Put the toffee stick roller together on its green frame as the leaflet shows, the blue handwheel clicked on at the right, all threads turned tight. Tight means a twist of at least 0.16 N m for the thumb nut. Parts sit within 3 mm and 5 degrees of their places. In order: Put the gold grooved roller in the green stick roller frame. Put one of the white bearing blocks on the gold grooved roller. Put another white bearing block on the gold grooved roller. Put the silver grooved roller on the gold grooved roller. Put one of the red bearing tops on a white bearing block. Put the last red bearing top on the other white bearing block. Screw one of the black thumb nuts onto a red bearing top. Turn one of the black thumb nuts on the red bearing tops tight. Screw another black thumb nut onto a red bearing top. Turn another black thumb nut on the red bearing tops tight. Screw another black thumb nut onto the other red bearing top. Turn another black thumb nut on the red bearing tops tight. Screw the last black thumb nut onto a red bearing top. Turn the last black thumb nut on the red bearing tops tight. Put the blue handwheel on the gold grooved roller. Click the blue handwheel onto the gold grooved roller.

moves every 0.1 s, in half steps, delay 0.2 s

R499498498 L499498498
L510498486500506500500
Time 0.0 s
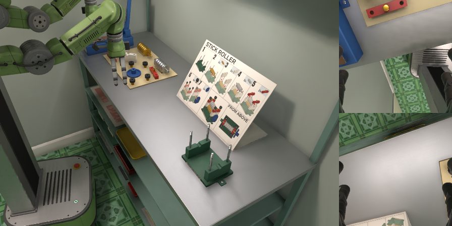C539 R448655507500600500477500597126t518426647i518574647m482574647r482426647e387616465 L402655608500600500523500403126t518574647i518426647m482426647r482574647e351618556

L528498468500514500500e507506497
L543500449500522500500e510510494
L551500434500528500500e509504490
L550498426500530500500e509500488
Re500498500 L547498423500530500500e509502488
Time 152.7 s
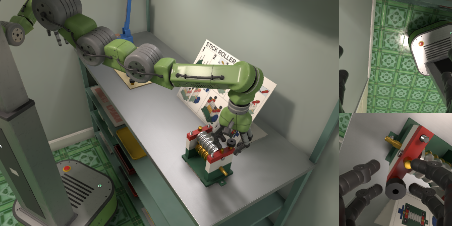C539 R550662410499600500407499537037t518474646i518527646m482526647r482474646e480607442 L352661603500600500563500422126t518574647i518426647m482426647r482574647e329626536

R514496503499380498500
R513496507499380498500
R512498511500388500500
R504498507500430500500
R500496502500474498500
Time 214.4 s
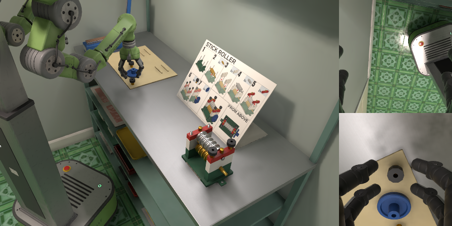C539 R454682548501600500401501490041t518471647i518528647m482528646r482471647e416637483 L352662604500600500563500422126t518574647i518426647m482426647r482574647e329627536

hold
hold
hold
R502500499
hold
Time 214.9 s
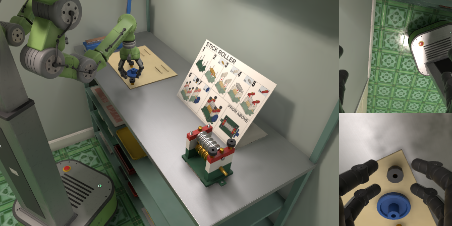C539 R454682548500600500401500490041t518471647i518528647m482528646r482471647e416637483 L352662604500600500563500422126t518574647i518426647m482426647r482574647e329627536

hold
hold
R499516498e499500498
R498534500
R498542500
R499540498
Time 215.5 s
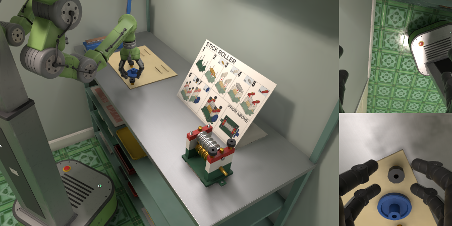C539 R455683548500600500401500490041t518471647i518528647m482528646r482471647e416637483 L352662604500600500563500422126t518574647i518426647m482426647r482574647e329627536

R499532498
R499520498
R500508498
R500502498
hold
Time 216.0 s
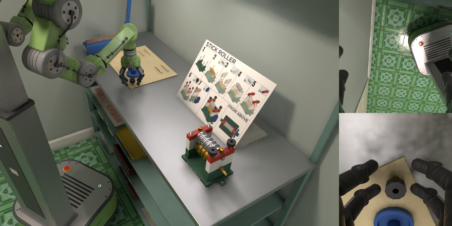C539 R455693548500600500401500490041t518471647i518528647m482528646r482471647e415641482 L352662604500600500563500422126t518574647i518426647m482426647r482574647e329627536

hold
Rt500503500i500497500m500498500r500503500
Rt500508500i500495500m500492500r500509500
Rt500510500i500495500m500490500r500511500
Rt500505500i500495500m500496500r500505500
Rt500504500i500495500m500496500r500504500
Rt501500500i500498500m500499500r500502500
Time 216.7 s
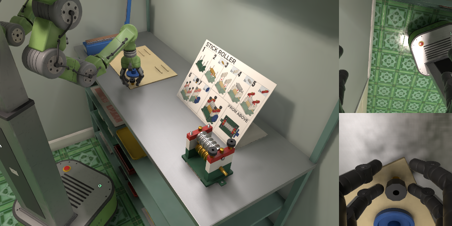C539 R455693548500600500401500490030t518478647i518524647m482522646r482478647e415641482 L352662604500600500563500422126t518574647i518426647m482426647r482574647e329627536

Rt500506498i500493497m500491497r500510497
Rt500512495i500484493m500481493r500520492
R499498498t500516493i500477490m500474489r500526488
R499492498t500511495i500484493m500476490r500524489
R498484500t500490504i500510505m500498500r500501500
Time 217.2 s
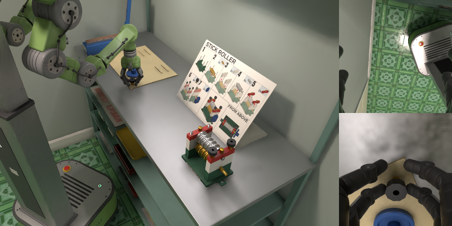C539 R455693548500600500401500490013t518486645i518515644m482521646r482481647e415641482 L352662604500600500563500422126t518574647i518426647m482426647r482574647e329627536

R500472500t500489505i500513507m500497501r500501501
R500462498
R499456498
R499456498m500495499r500504499
R498470500i500501500r500505499
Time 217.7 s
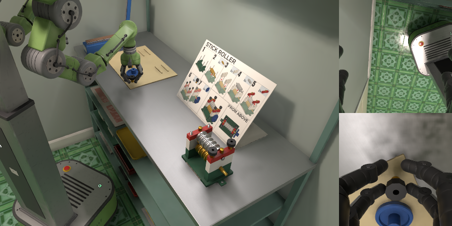C539 R455689548500600500401500490015t519484646i518515646m482521647r482479647e415639483 L352662604500600500563500422126t518574647i518426647m482426647r482574647e329627536

Rm500494498
R500498498r500506498
Rm500494498
Rm500494498r500507498
R503498497m500493498r500507498e500490500
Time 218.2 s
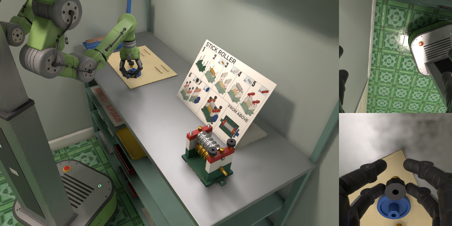C539 R455682548500600500401500490020t519482646i518518647m482520648r482479648e416636483 L352662604500600500563500422126t518574647i518426647m482426647r482574647e329627536

R517492490500492500500m500493497r500508497
R533488481500482500500m500492497
R545494476500472500500r500509497
R549500475500466500500
R550504473500464498500m500491497r500509497
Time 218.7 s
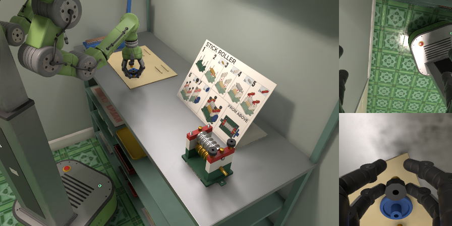C539 R458680546500600500401500483020t519482646i518518647m482520647r482480647e416633483 L352662604500600500563500422126t518574647i518426647m482426647r482574647e329627536

R551504469500464498500r500510497
R550500464500464500500
R550496461500464500500m500490497
R551492459500462498500r500511497
R550490454499462498500
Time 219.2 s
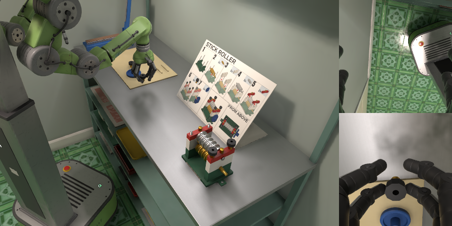C539 R472681538499600500412499452020t519482646i518518647m482520647r482480647e419631484 L352662604500600500563500422126t518574647i518426647m482426647r482574647e329627536

R551486448499464498500m500489497r500512496
R552484445500464498500
R553480441500464498500m500488496r500512496
R556478435499464498500r500512496
R558474429498464500500r500513496
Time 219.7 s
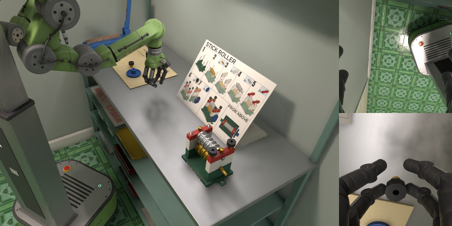C539 R486678525500600500434500425020t519482646i518518647m482520647r482480647e423627483 L352662604500600500563500422126t518574647i518426647m482426647r482574647e329627536

R557472423498464500500m500487496
R559470417499466498500
R557468415500468498500
R553468414500472500500m500486495r500514495
R551466413498474500500
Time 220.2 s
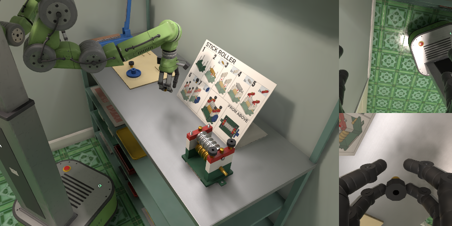C539 R500673508500600500459500409020t519482646i518518647m482520647r482480647e430623481 L352662604500600500563500422126t518574647i518426647m482426647r482574647e329627536

R550466411498478500500
R550466411499482498500m500485495r500515495
R550466411499484498500
R550466411498486500500
R547466413498490500500m500484495r500516495
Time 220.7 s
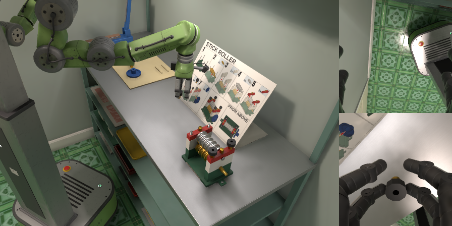C539 R516663482500600500483500401020t519482646i518518647m482520647r482480647e441617477 L352662603500600500563500422126t518574647i518426647m482426647r482574647e329627536

R548466411500492498500
R548468411500494498500
R548468411499496498500m500484494
R547472413m500483494r500517494
R544480418499498498500
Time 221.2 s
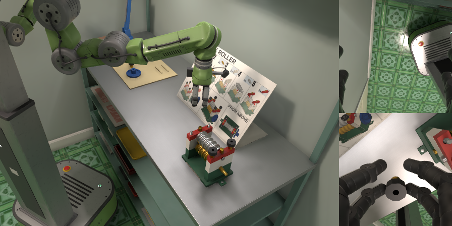C539 R530655458500600501493501400020t519482646i518518647m482520647r482480647e455608468 L352662603500600500563500422126t518574647i518426647m482426647r482574647e329627536

R531496438
R520510459m500482494
R509512481r500518494
Rm500482493
Rr500518493
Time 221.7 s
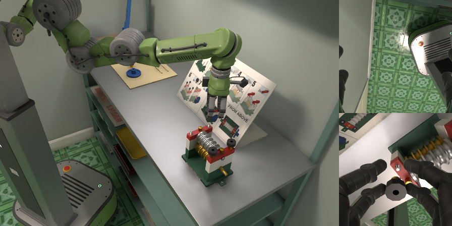C539 R540652440500600500494500400020t519482646i518518647m482520647r482480647e467602460 L352661603500600500563500422126t518574647i518426647m482426647r482574647e329627536

hold
Rm500481493r500519493
hold
R498508500
R500522500r500520492e502526500 Le500498500
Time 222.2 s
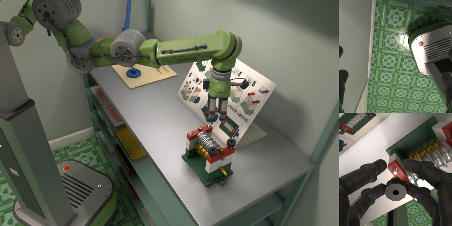C539 R541653439501600500494500400020t519482646i518518647m482519647r482480647e467603459 L352662603500600500563500422126t518574647i518426647m482426647r482574647e329627536

R500530500m500481492
R498526500m500480492
R496520499
R496520499
R496514499r500521492
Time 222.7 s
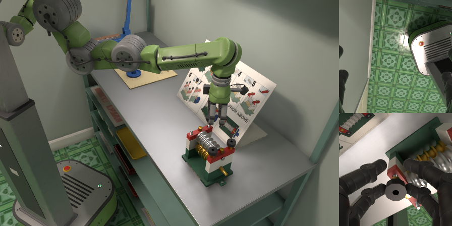C539 R541659439501600500494500400020t519482646i518518647m482519647r482480647e467607459 L352662603500600500563500422126t518574647i518426647m482426647r482574647e329626536

hold
Rm500480492r500521491
Rm500479492
Rr500522491
R497500495500526500500
R495500488500574500500
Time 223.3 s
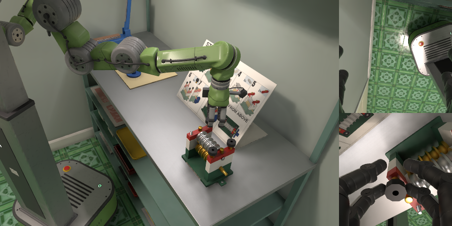C539 R541662439501600500494500400020t519482646i518518647m482519647r482480647e467609459 L352662603500600500563500422126t518574647i518426647m482426647r482574647e329627536

R492500484500608500500m500479491
R488500483500618500500r500523491
R485498486500620500500m500478491
R482498490500620500500
R481500493500620500500
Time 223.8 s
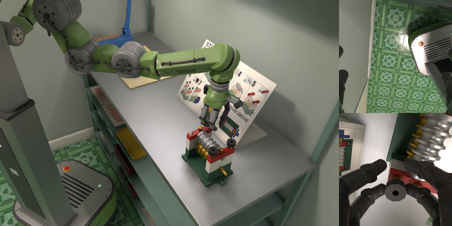C539 R539662436500600500425500434020t519482646i518518647m482519647r482480647e467613458 L352662603500600500563500422126t518574647i518426647m482426647r482574647e329627536

R480498497500618500500
R481498502500618500500r500524490
R481498504500618500500m500477491
R482498508500620500500e489510504
R485498511500618500500e488498507
